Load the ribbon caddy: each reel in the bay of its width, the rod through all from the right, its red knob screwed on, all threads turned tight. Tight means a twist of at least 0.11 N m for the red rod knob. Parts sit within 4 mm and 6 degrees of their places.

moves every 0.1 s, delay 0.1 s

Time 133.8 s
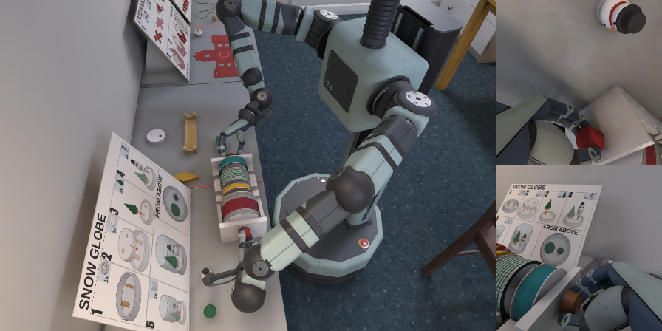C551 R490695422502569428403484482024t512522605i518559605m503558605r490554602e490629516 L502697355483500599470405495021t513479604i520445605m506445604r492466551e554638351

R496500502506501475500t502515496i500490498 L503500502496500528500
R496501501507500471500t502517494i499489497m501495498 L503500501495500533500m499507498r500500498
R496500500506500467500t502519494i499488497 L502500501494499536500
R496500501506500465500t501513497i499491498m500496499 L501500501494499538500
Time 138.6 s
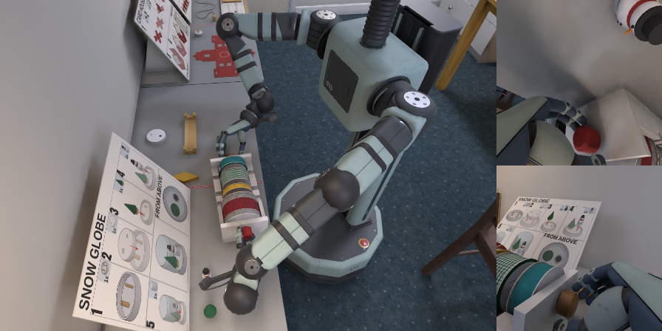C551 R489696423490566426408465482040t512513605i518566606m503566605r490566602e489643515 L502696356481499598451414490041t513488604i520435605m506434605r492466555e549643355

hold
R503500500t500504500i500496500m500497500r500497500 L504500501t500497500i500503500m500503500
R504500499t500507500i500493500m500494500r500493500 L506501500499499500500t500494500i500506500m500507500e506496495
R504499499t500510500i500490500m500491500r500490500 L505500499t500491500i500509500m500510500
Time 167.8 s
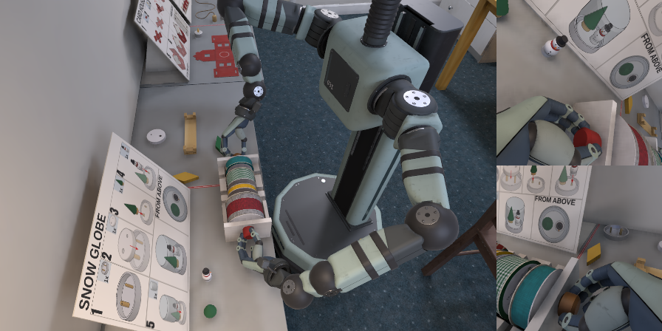C551 R494695423524569432403521487023t511522604i518557605m504558605r489553602e490626517 L504697356481496598567426510019t516477604i519446604m505444604r491463547e591644335

L500501501499500508500
hold
L500501501500500501500
Rt506524491 Lt493472488m500512495
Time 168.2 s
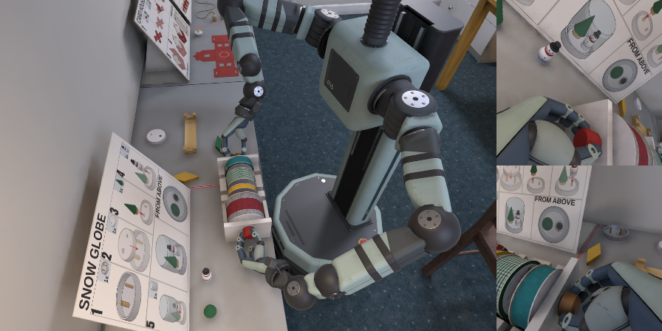C551 R494695423524569432403520487023t511522604i518557605m504558605r489553602e490626517 L504697356481495598574433511019t516477604i519446604m505444605r491463547e593647335

hold
L500499501500500500500
hold
R500500501
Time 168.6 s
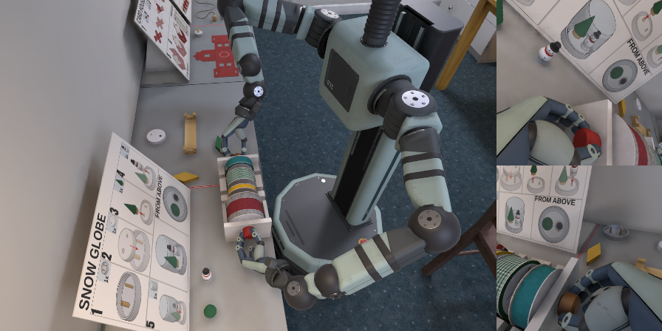C551 R494695423524569432403520487023t512522604i519557605m504558605r489553602e490626517 L504696356481495598574433511019t514477604i519446604m506443605r491463547e593647335

hold
L500499501500500500500t493472488i500510497m499513495
hold
hold
hold
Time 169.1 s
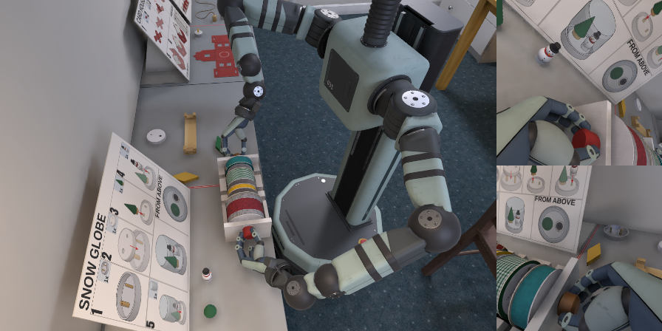C551 R494695423524569432403520487023t512522604i519557605m504558605r489553602e490626517 L504696356481495598573433511019t512476604i520447604m504443605r491463547e593646335

hold
Rt503514496i499492498m500496499 L501502501500500501500t496484495i499504499m500508498
Rt500501500i500499500m500499500 L502503501500500502500t500499500i500501500m500501500
Rt500499500i500501500m500501500r500501500 Lt500501500i500499500m500499500
L501502501500501501500
Rt500500499i500501500m500501500r500502500 Lt498499499i500499500m500498500
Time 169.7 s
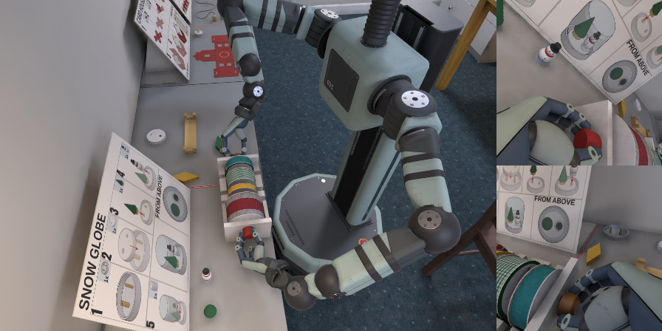C551 R494695423524569432403521487026t512520605i519558605m504558605r489553602e490626517 L504697356481495598574434511022t514479604i521446604m504443605r491463547e593647335

Ri500501500m500502500r500502500 L501500501t499499499i500499500
R500498502t500497500i500504500m500505500r500505500 L501500499t498501499i500496500m500495500
R499495505t501491500i499509500m500508500r500509500 L502500495t498507500i500491501m500492500r500501504
R498491509i499509500m500507500r500510500 L503498488t499510500i500489501m501491500
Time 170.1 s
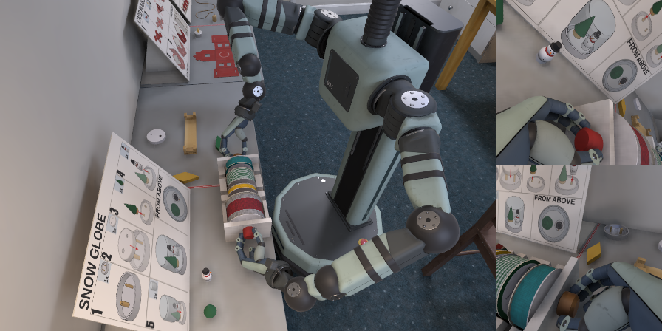C551 R494695423524569432403521487030t512519604i519560605m504561605r489556602e490626518 L504697355481495598575434511027t513481604i521444604m504440605r491463547e593647335

R498488512t501495500i499505500r500509500 L504496483500500500500m501495500r500501504
R497484516i500501500m500501500 L504490478t501503500i499496500r500501504
R497481520 L504484474r501501504
R497479522 L504481473r501501503
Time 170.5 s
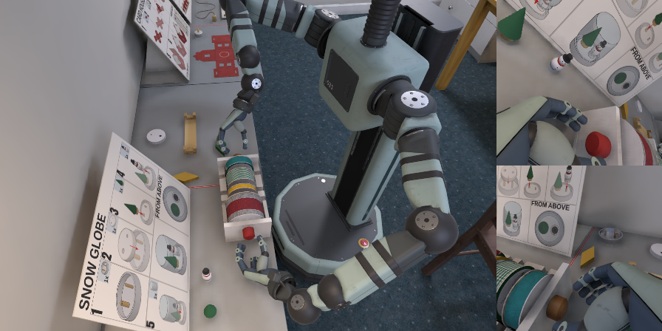C551 R493690427524569432403521487045t513511604i518568605m504568605r489567602e492623524 L506695348481495598574434511045t512490604i520433605m505432605r491465552e592647335

R498480521 L504481474r500501502
R499485516 L503485481
R499490510 L502491489
L501496495
